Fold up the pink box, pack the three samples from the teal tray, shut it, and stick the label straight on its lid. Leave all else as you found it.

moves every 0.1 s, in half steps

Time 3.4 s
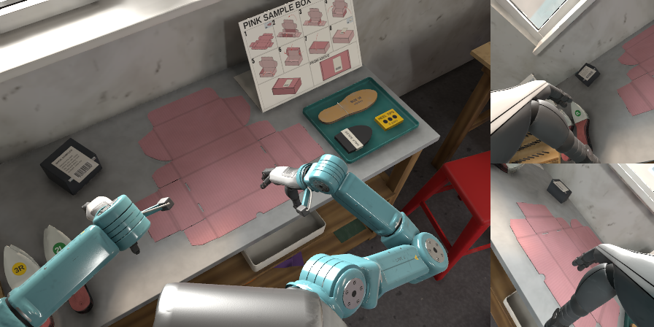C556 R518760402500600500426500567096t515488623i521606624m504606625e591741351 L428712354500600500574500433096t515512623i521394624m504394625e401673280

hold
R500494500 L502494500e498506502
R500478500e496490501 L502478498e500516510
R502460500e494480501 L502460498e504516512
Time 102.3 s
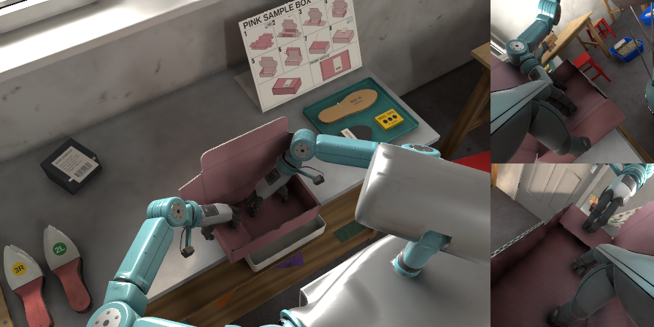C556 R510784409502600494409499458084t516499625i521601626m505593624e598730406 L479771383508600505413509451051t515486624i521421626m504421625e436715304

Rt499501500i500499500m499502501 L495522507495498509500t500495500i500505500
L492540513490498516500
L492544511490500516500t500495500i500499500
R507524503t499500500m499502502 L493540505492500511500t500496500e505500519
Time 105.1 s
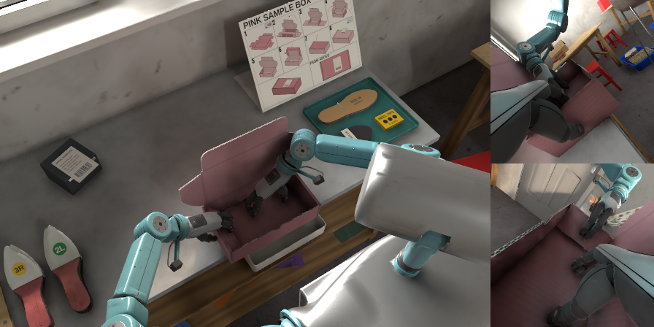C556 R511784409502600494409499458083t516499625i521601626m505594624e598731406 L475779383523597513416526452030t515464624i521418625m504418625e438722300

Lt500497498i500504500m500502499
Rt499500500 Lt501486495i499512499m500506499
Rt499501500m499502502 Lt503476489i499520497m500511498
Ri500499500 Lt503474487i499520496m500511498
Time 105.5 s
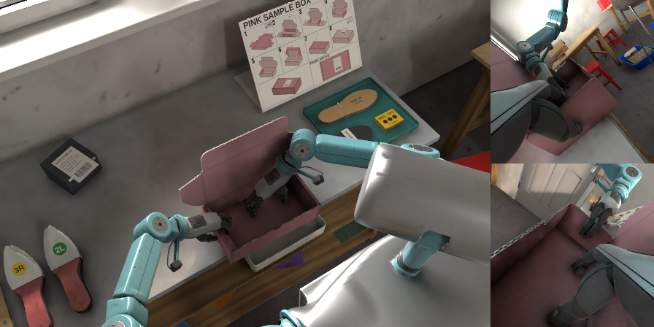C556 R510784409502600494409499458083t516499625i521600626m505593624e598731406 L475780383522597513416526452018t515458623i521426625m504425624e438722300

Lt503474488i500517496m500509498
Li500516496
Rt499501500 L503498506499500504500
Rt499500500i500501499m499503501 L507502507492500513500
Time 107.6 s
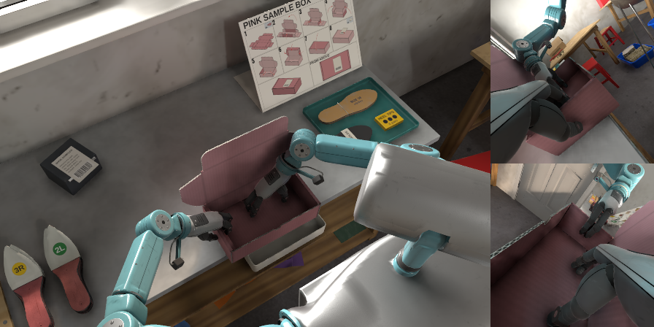C556 R510784409502600494409499458084t516498625i521601626m505593623e598731406 L475779383521597512416524451016t515459623i521428625m504428624e438720301

L503490506505500493500
Lt504473487i499517495m501508498
hold
hold
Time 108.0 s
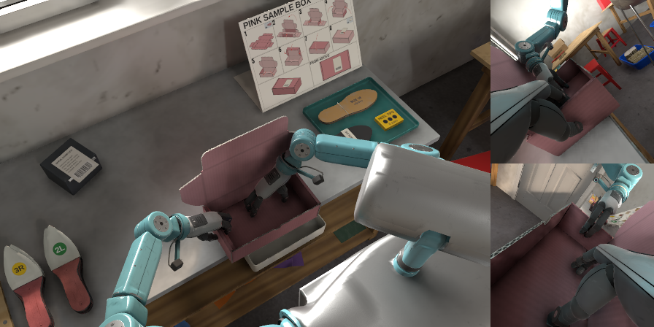C556 R510784409502600494409500458084t516498625i521601626m505593623e598731406 L475779383522597513416525451016t515459623i520429625m505428624e438721300

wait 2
Lt503479491i500511497m500504499
Lt502484494i500508498m500503499
L505496505497500507500t502487496i500506499m500502500
L507502507490500514500t502489497i500504499m500501500
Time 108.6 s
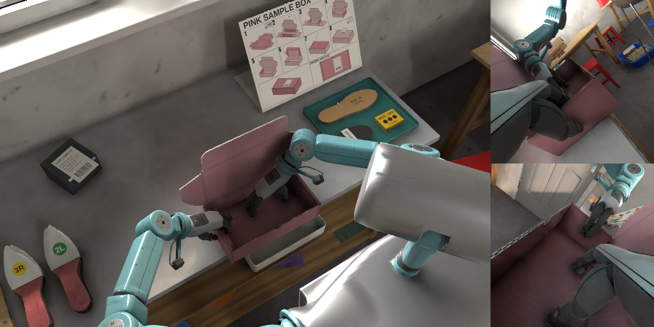C556 R510784409502600495409500458084t516498625i521601626m505593623e598730406 L475779384518598511416521451017t516460624i521429625m504428624e438720301

L507508507489500518500t501491497i500503499
L507514505487500520500t501492497m499500500
L507520505487500520500i500502500
L507524505487502520500t500494498
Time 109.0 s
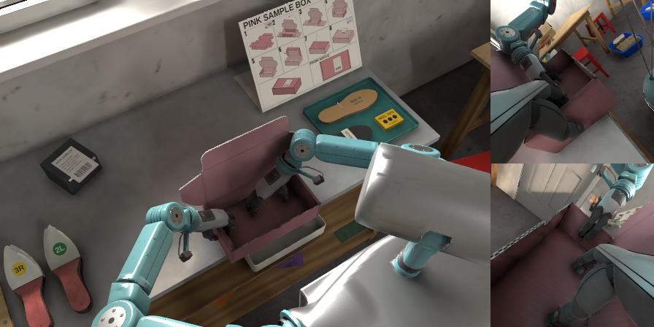C556 R511784409502600495409500458084t516498625i521601626m504593623e598730406 L476780384504600503414505450019t516462624i521427625m504427624e438717305

L507524503487502520500i500502500e505486532
L507522503487500520500m501501500
L502518502492500513500t501493498
hold
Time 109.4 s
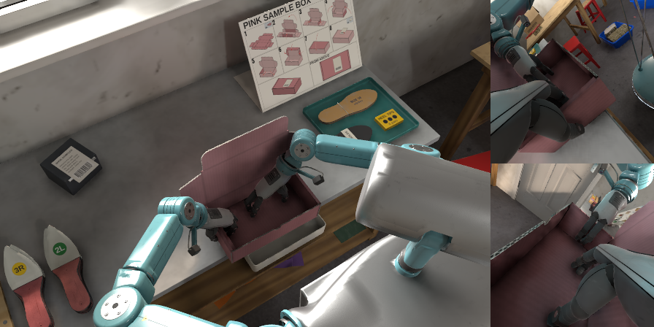C556 R511784409502600495409500458084t515498625i521601626m504593623e598730406 L476782384493600497414493450022t516463625i521426625m504426624e438714311

Li500503500m500501500
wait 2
Lt501485495i500509498m500504499
Lt503476490i500516496m500508498
Lt504469486i499520495m500510497
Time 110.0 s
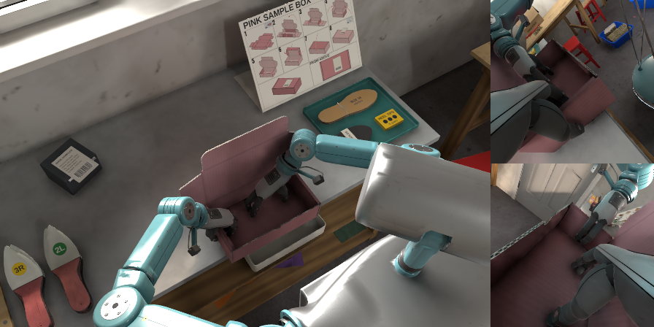C556 R511784409502600495409500458084t516498625i521601626m504593623e598730406 L476782384493600497414493450022t516463625i521426625m504426624e438714311

hold
L500508498503500491500
L500504500507500483500
L502500500511500478500t504474488
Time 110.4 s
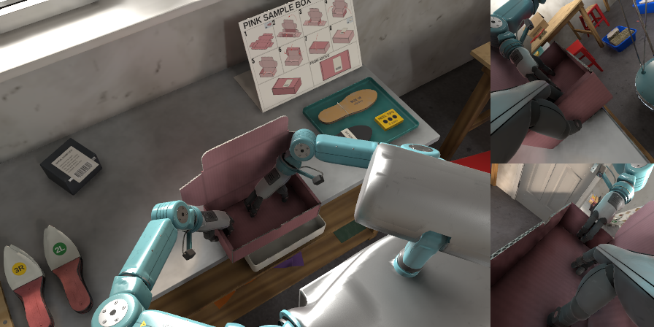C556 R510784409502600495409499458085t515497624i521601626m505592623e598730406 L475783383500600500414500450005t516455622i520436623m504434622e438716308

L504496501513500478500t504476489i500511497m500503500
L505492503515500477500
L503490504515500477500i500513496m500503500
L503488504514502475500t503476489i500515495m500505499
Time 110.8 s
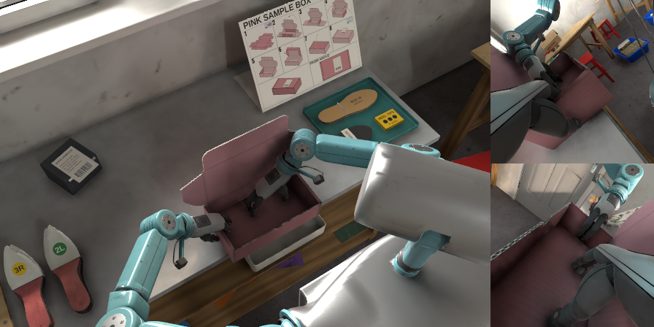C556 R511785409502600494409499458085t515496624i521601626m505591623e598730406 L475783383515598509415518450004t516454623i520435624m504434623e438720303

L503486504513502478500
L503486506510500484500t503475488
hold
hold
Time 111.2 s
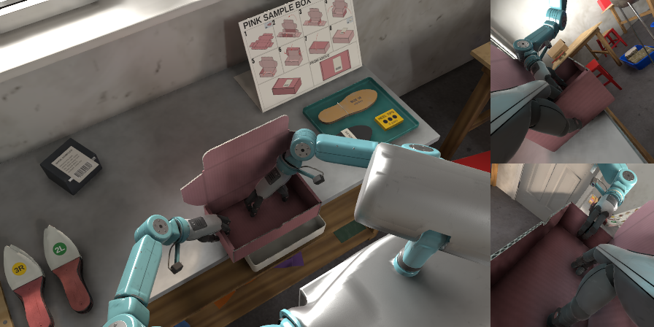C556 R511784409502600494409499458085t515496624i521601626m505591623e598730406 L475782383523597513417526451005t516455624i521436624m504435623e439722300

L505488505
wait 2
L507494505493502509500
L509498507487502520500
L509502507484500527500
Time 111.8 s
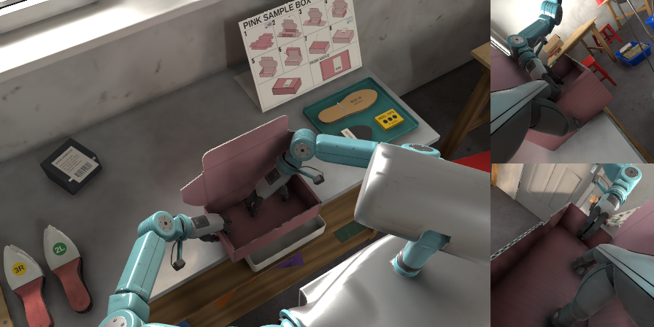C556 R511785409502600494409499458085t515496624i521601626m505591623e598730406 L475782383517598510415520451004t516454624i521436624m504435623e438720303

L509508505484500529500e495472535
L509514505482500529500
L507518505482500527500
L505520503489500518500
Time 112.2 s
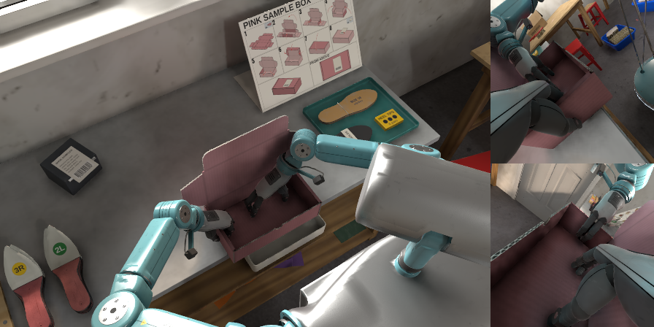C556 R511785409502600495409499458085t515496624i521601626m505591623e598730406 L476782383497600498414496450004t516454624i521436624m504435623e438714310

Lt503472485i499512496
hold
hold
L502512500t501485494i500506499m500502500
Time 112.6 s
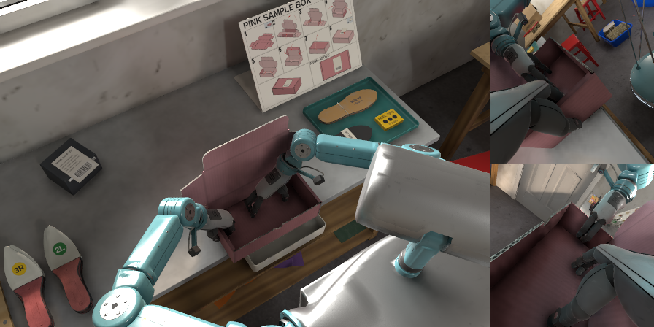C556 R511785409502600495409499458085t514496624i521601626m504591623e598730406 L476783383492600496414491450004t516454624i520436623m504435623e438714311

L502506500t500501500i501500500m500501500
L502502502i501500500m500499500
L502490502t500502500i500499500m500498500
R506522501495500495500 L506452501t500501500i500498500m500497500
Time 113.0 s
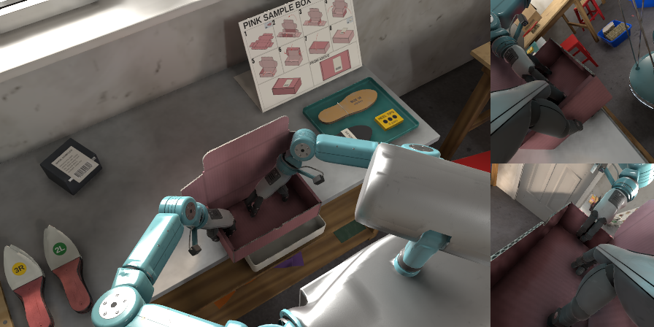C556 R511785409502600494409499458085t515496624i521601626m505591623e598730406 L476781383491599495414490450009t515458624i521435624m504434623e438714311

R505522503491500493500 L506412501t501501500i500497500m500497500
R505520503489500494500 L495398497t500513499i500490501m500490501e478450491
R505520503489498494500 L482406489498498498500t500524499i500486502m500487502e479452483
R503520504489498496500 L464438490495478485500e480472465
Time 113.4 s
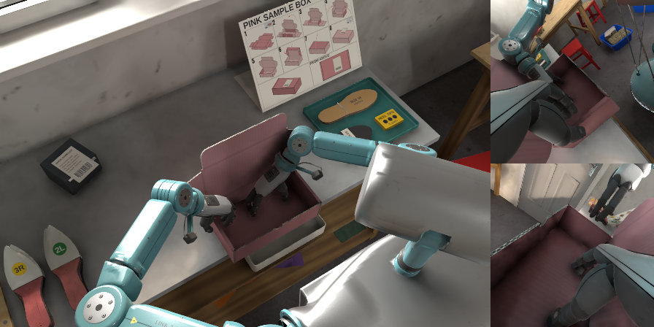C556 R511784410504599488410498457085t515496624i521601626m505591624e596730406 L475762382491599495414490449027t516468624i521426625m504425624e434705308

R503520504489498496500 L452470493494456473500t500513500i500495500m500495501
R503520504489498496500 L449488496492444465500i500500499m500501500
R505520503489498496500 L449490496494442464500i500503500m500503501
R505520503489500496500 L449492496494442464500t500499500i500503500m500504500
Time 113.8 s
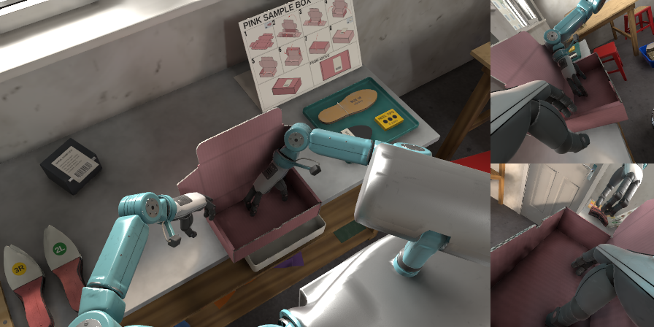C556 R510784410506598481410497456086t517496624i521601626m505592624e593729406 L466757380516598492437504422045t516481624i521422625m504422625e431704297

R505520503489498498500 L449492496492442465500i500504500m500504500
R505520503491498497500 L448492494493444467500i500503500
R504520501496500499500 L451490496495444466500
L456492505495444466500
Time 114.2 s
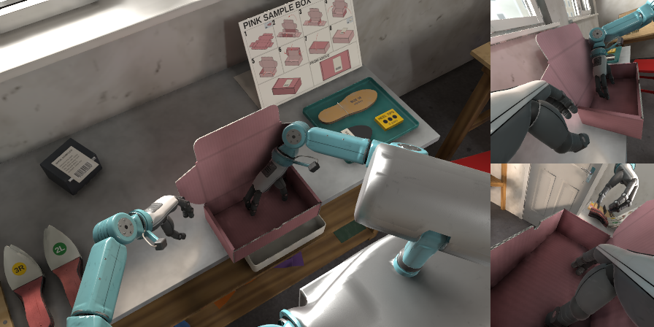C556 R510784410507597477411496455086t518496624i521601626m505592624e590729406 L456754379545589502482511402040t516481624i521426625m504425625e430704286

L460492515494442464500e499494470
L464492528494442464500e499492484
L467492536495442466500e499492494
L472494539493444467500
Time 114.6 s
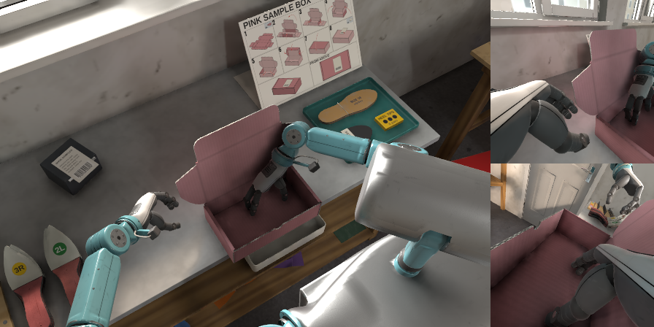C556 R510784410507597477411496455086t518496624i521601626m505592624e590729406 L449752386562576521526506404040t516481624i521426625m504425625e430703282

L473492545495446468500
L470496564496458474500
L468498576497472482500
L479502556499484492500
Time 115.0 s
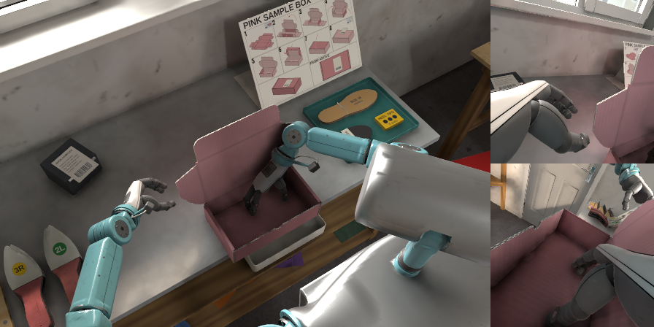C556 R510784410507597477411496455086t518496624i521601626m505592624e590729406 L444750397566566535550497413040t516481624i521426625m504425625e430704289

L492502524500494498500
hold
hold
hold
L512512522487500492500
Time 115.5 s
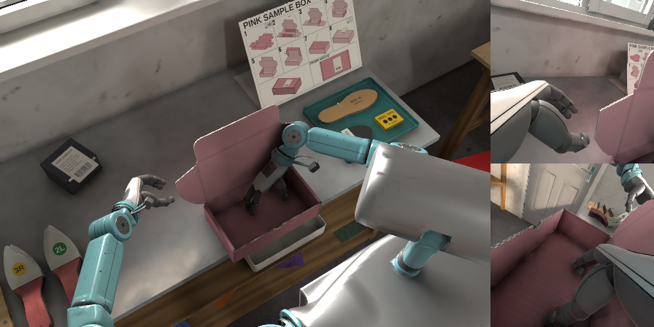C556 R510784410507597477411496455086t518496624i521601626m505592624e590729406 L443750400566566537552496415040t516481624i521426625m504425625e430704291

L526522538473500484500
L534520533471500484500
L534512511478500487500
L551502490487502492500e495480505
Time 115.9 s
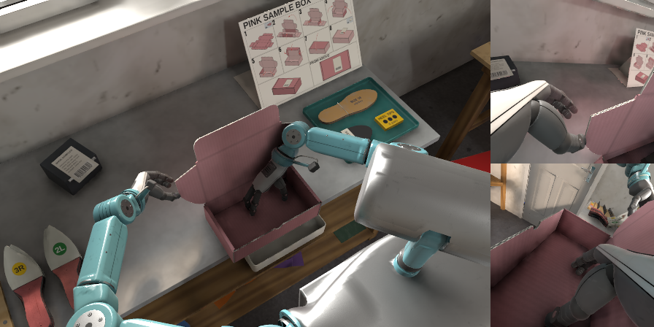C556 R510784410507597477411496456087t518494624i521601626m505592624e590729406 L448753404572564526551476417038t510479623i521426625m504425625e431703300

L563496478t506503501
L568492479t507503501
L565492492t504501501
L560494511t500500501
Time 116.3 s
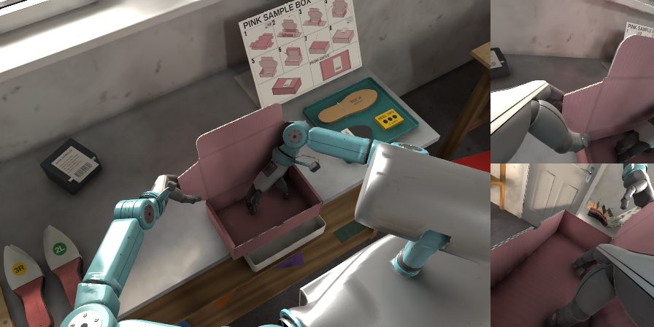C556 R510784411507597477410496456089t517492623i521601626m504591624e591729406 L460751401573564524550474417041t516481624i521426625m504425625e430699298

L559498527t499499500
L559502537
L553504542
L543510530t499500500
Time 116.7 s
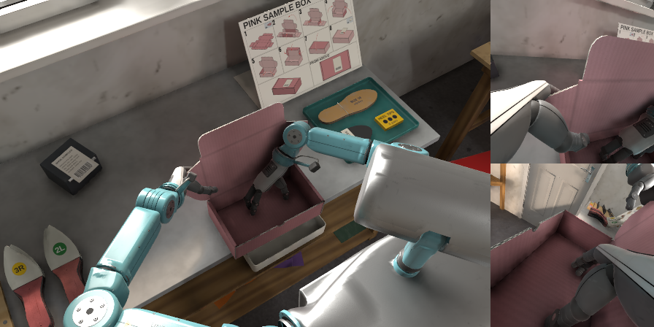C556 R510784411507597477410496456089t517492623i521601626m504591624e591729406 L470750406573564525551475418041t516480624i521425625m504425625e432699305

hold
hold
hold
L517514505t500495500i500505500m500505500
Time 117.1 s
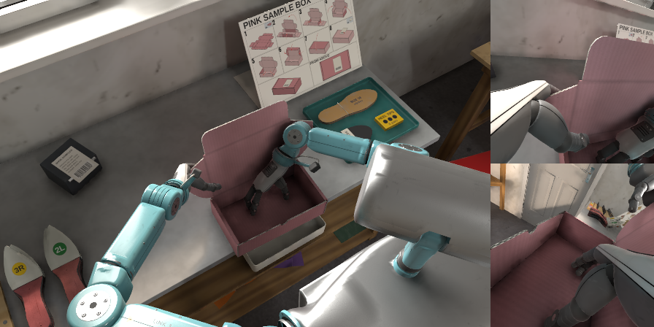C556 R510784411506597477410495456090t517491623i521601626m504591624e591729406 L472750408572564526551475418040t515481624i521425625m504425625e432699307

L515514506t500489500i500511500m500511500
Lt500488500i500512500m500512500
L517514505t500489500i500498500m500498500
Lt500499499i500503499m500501499
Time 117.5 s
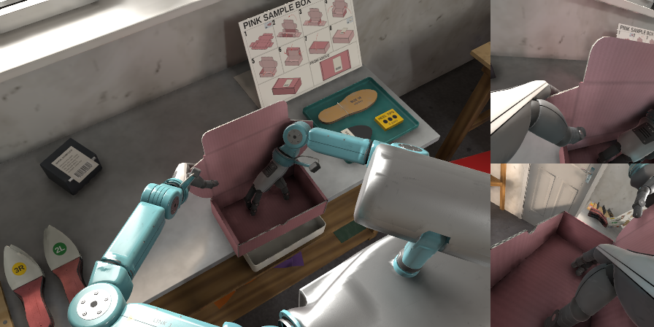C556 R511784411507597477410495456090t517491623i521601626m505591624e591729406 L472750409572564526551475418023t515468625i521430626m504430626e432699307

L519512503t501493497i500508497m501504498
L517514505t502484493i499517495m501509497
Lt503476490i499520493m501511496
L517512503t502482492i499518494
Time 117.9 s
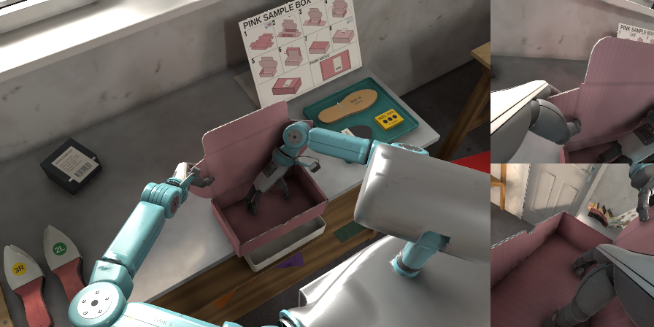C556 R511784410507597477411495456090t517490623i521601626m505590624e591729406 L472750409572564526551475418005t517455619i521436624m505435624e432699308

L517512503t501488495i500518494m500509497
Lt501493497m500508498
Lt501491496i499516494m500508498
L517510503t501489495i499517494m500508498
Lt501488495m500509498
Li499517494
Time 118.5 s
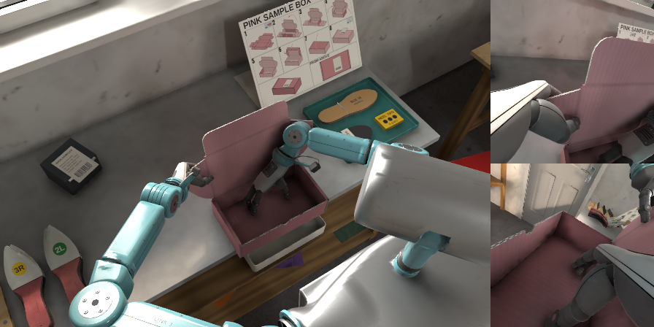C556 R511784410507597477411496456091t517490623i521601626m505591624e591729406 L472750410572564526551475418000t517452618i521440624m504439624e432700308

Lt501487494i498517493m500509497
hold
Lt501489495i500516494m500507497
Lt501490496i500515495
Lt501491496i500514495
Lt501492496
L518512501t501496498i500507498m500503499
L518512499t500499500i501500500m500501500
L518510497t500501500i500499500m500499500
L519510495t500502500i500499500m500499500
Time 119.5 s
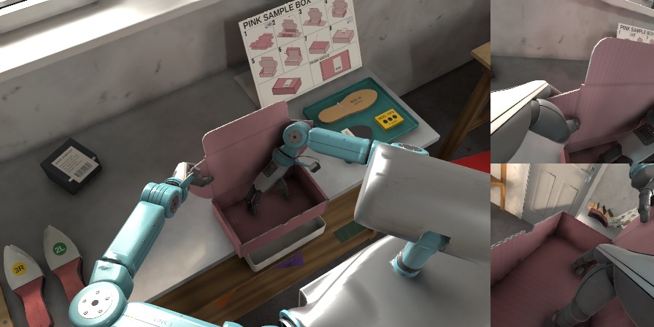C556 R511784410507597477411495456091t517490623i521601626m505591624e591729406 L472750409572564526551475418000t517453619i521438625m504437625e432700308

L517510495t500503500i500499499m500499499
L517510495t500503500i500500499m500499499
L515510495t499514503i500494499m500493499
L515510495t499521504i500489499m500489499
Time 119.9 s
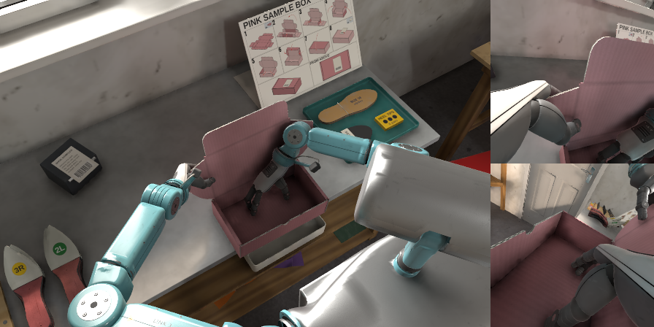C556 R511784410507597477411496456091t517490623i521601626m505591624e591729406 L472750408572564525551475418008t517456619i521433625m504433625e432699307

L515510495t499521504i500489499m501489499
L514510496t499515503m500494500e500496502
L500510488i500500501m500501501
L480510475t500504501
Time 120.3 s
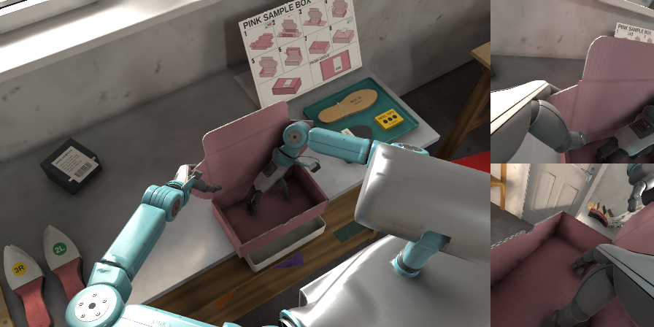C556 R511784410507597477411495456091t517490623i521601626m505591624e591729406 L473750407573564525550475417041t515479624i521422625m504423625e431698306

L458508464
L445502462t500501500i500503500m500503500
L440502465i499504500
L437504472i499504499m500503499
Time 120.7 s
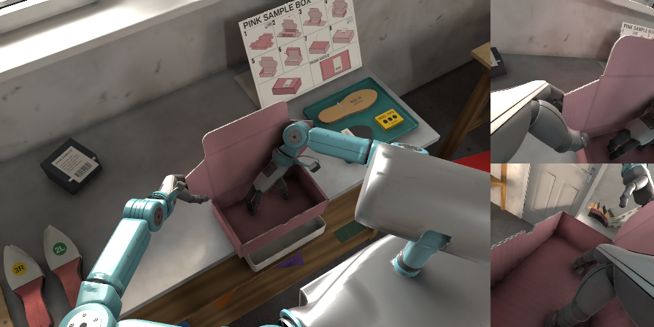C556 R511784410507597477411496455090t517491623i521601626m505591624e590729406 L463750399573564524550474417041t515480624i521424626m504425626e430699297

L450504482i499504499
L474502492
Li501500500m500499500
Li501498500
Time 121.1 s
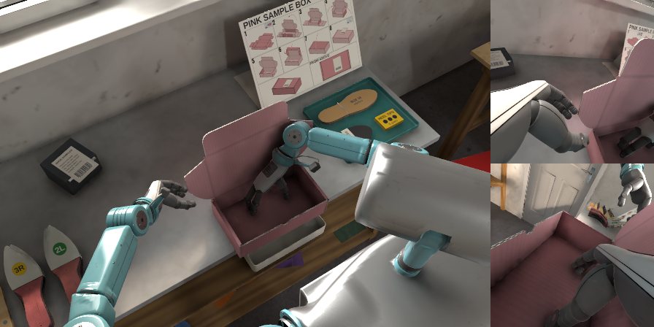C556 R511784410507597477411496455090t517491623i521601626m505591624e590729406 L457751396573564524550474417038t515480624i521428625m504426625e429699293

hold
R502516500502500500500 L496502499
R499502494515502506500 L484502478
R496488490530502511500 L472502454
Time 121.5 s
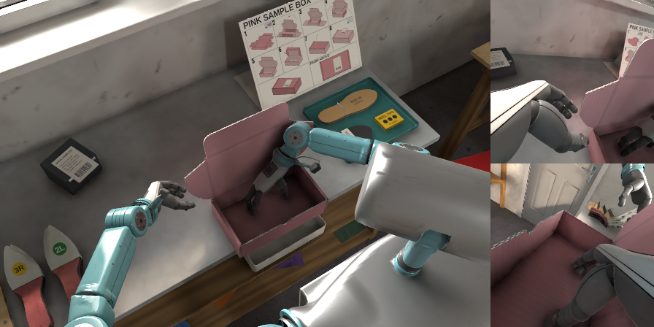C556 R510784410505598481411496456089t516493624i521601626m505593624e593729406 L456751395573564524550474417040t515480624i521426625m504425625e429699292

R489482492537498514500t499505501 L468500440
R481482497539492518500t500501500i500496500 L472500438502502502500
R478490503539486518500 L485498444506518515500
R483496505530488513500 L497500456509526521500
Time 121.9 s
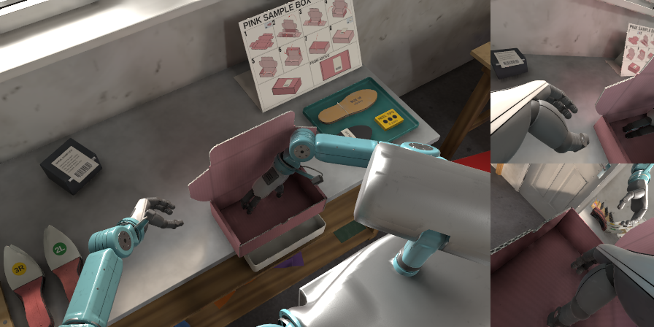C556 R507781411494599509413499450085t515497624i521597626m504596625e598730407 L450751382571567522547478415040t515481624i521425625m504425625e429698280

R490498504515494508500 L503500479506518513500
hold
L500500502500500500500
hold
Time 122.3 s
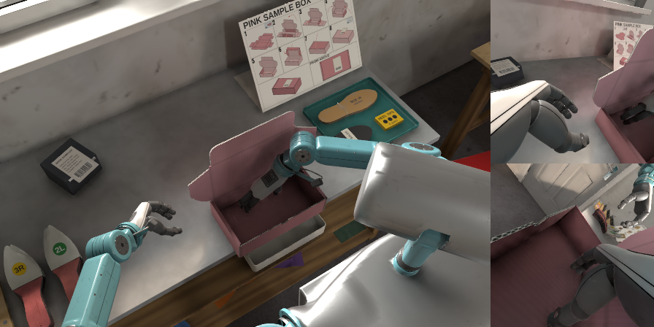C556 R505781412490598516415500448085t515497624i521597626m504596625e599730407 L450751379569570518541483411040t515481624i521425625m504425625e429698278

hold
R494498501509496505500 L502498486504510510500
R488498502520492509500 L506498473509522519500
R488498502524490510500 L507498467512526522500
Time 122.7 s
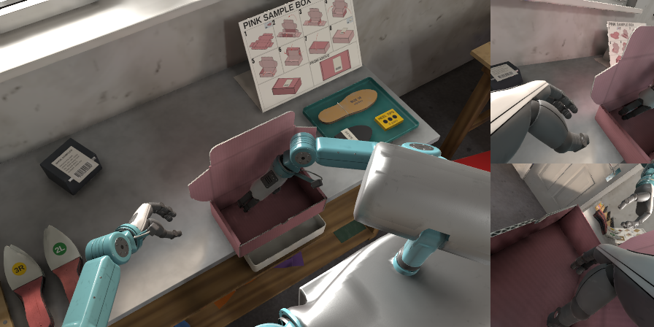C556 R504780412487597522416501446085t515497624i521597626m504596625e599730406 L450751376565574516536488407040t515481624i521425625m504425625e429697275

R486498504522492509500 L508496464512526524500
R486500512513496506500 L508496458513532528500
R485500521 L508498450514540534500
R481500533 L508498446516542536500
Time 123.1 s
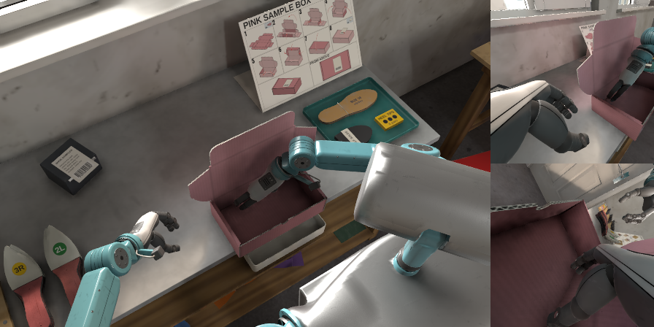C556 R501780415482593531418503443085t515497624i521597626m504596625e598730406 L451750367551585510514503401040t515481624i521425625m504425625e430695268

R474500543 L510498446518542536500
R471500545 L510496446518542538500
R471500547 L510498446516544538500
R473500547t499500500 L509498444516544538500
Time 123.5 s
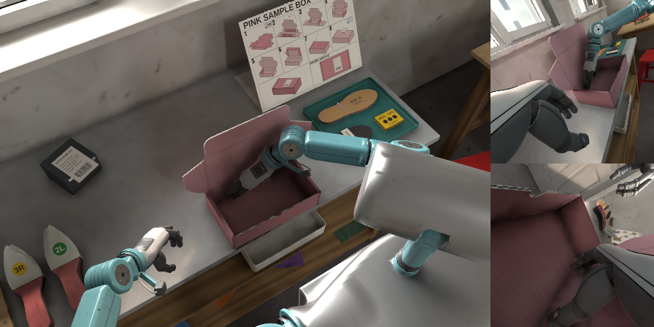C556 R496780423482593530418503443085t516497624i521597626m504596625e590728407 L452750357532594509485515402040t515481624i521425625m504425625e432691259

R473500545 L508498448516540534500
R479500534 L505500467509526521500
R491494520500502500500
R522466497493508497500 L500500500
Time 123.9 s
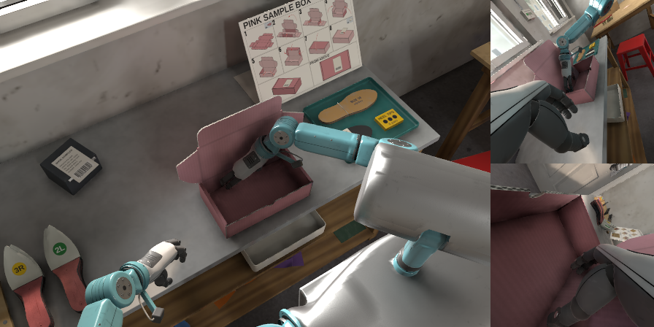C556 R491780431482594530418502443085t515497624i521597626m504596625e583725406 L453750348515598513459518410040t515481624i521425625m504425625e434688253

R551434476487514496500
R570416469481520495500
R579418473477524496500
R591440485475536496500e596484519
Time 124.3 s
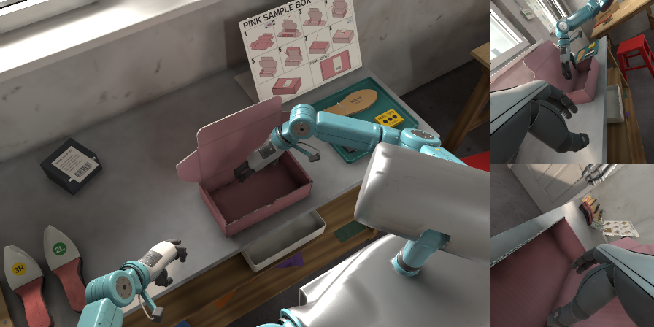C556 R504764426488597521411499454085t515497624i521597626m504596625e599722411 L453750348515598512460518410040t515481624i521425625m504425625e434688253

R605466495477548494500
R611478500479554493500
R611482500479556495500
R611484500479556495500
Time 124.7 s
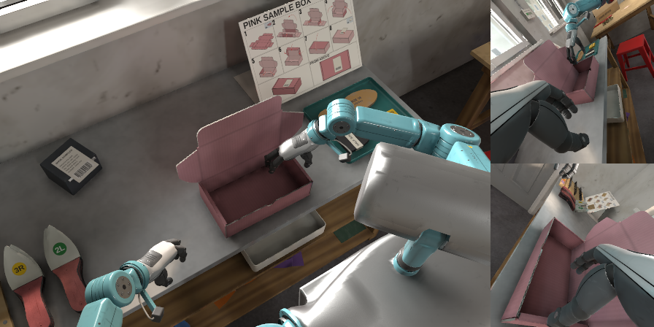C556 R527758425496600509400497491085t515497624i521597626m504596625e622720411 L453750349515598512460518410040t515481624i521425625m504425625e434688253

R606484501481552495500
R567490501487534496500
hold
hold
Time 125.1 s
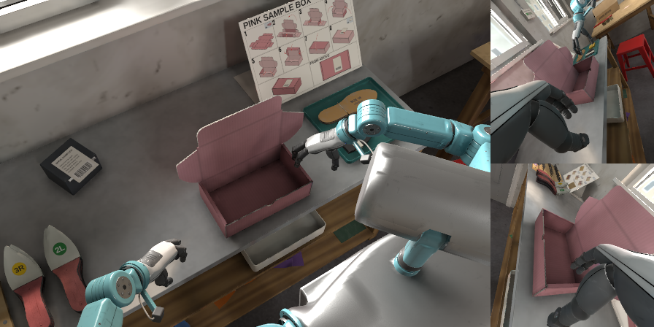C556 R542756424499600500401499516085t515497624i521597626m504596625e636717408 L453750348515598512460518410040t515481624i521425625m504425625e434688253

R498500500
hold
hold
hold
R502500500 L502500498
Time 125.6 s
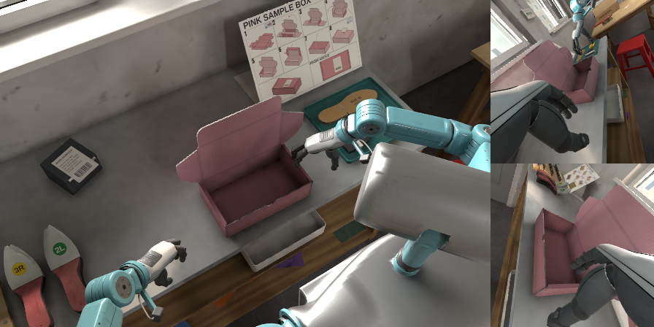C556 R542756424500600500401500516085t515497624i521597626m504596625e635717408 L453750349515598512460518410040t515481624i521425625m504425625e434688253

R502498500
hold
hold
hold
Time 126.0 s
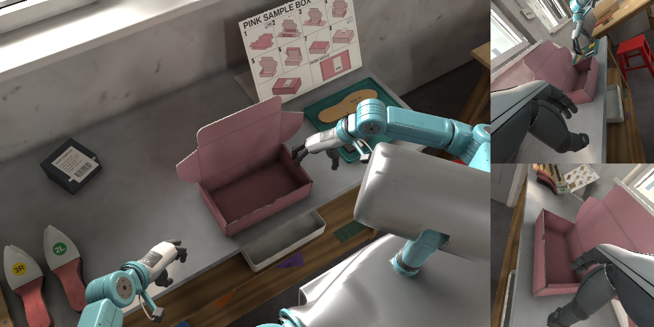C556 R542756424500600500401500516085t515497624i521597626m504596625e636717408 L453750348515598512460518410040t515481624i521425625m504425625e434688253

B504498500
B514493500
B524488500
B526486500
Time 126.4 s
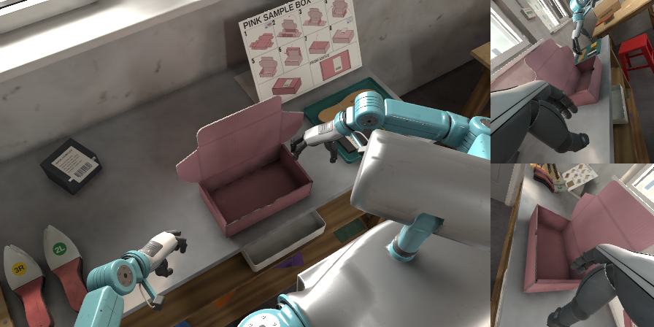C556 R541756432500600500401500516085t515497624i521597626m504596625e635717414 L453750356515598512460518410040t515481624i521425625m504425625e434688259

B518490500
hold
hold
hold
